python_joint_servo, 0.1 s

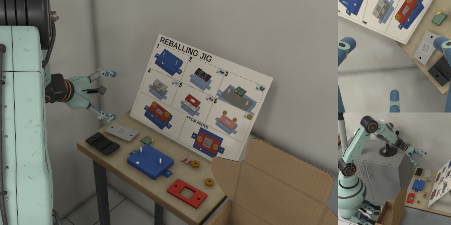R joints -32 28 111 -104 45 -36, 571 184 979, 80 -25 -55, -49 27 -83, 126, tips 0 -71 147, 62 36 147, -62 36 147. Torso joints 255. Camera -254 -265 1608, 77 23 -59, 31 -95 4
arm.servo_j([-0.561, 0.483, 1.932, -1.820, 0.777, -0.625])
arm.gripper.move(0.126)
arm.move_thumb(0.000, -0.071, 0.147)
arm.move_index(0.062, 0.036, 0.147)
arm.move_middle(-0.062, 0.036, 0.147)
torso.move(0.255)

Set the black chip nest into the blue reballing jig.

arm.servo_j([-0.552, 0.594, 1.897, -1.828, 0.774, -0.614])
